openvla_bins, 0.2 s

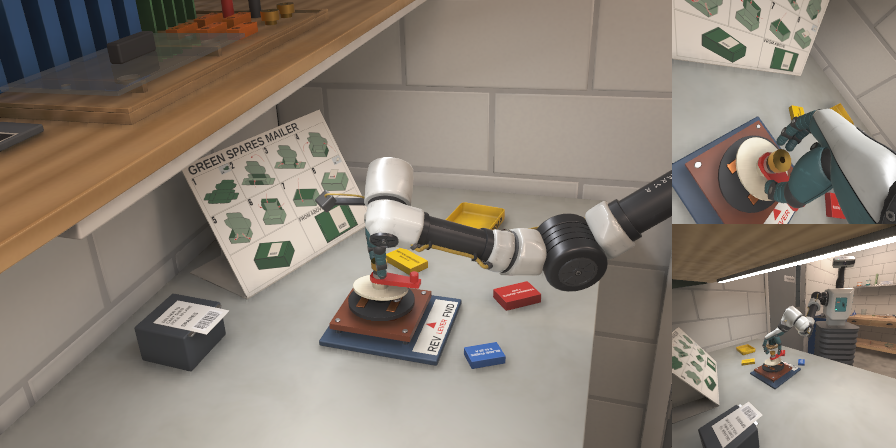R 78 68 1246, 8 89 45, -5 -44 90, 47, tips 15 13 124, 24 75 125, 6 76 125, -10 40 66, -22 39 60. Base. Camera 1620, -8 -89 -45

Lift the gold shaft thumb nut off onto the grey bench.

128 128 128 128 128 128 112 128 129 129 128 128 128 128 128 128 128 128 128 128 128 128 128 128 128
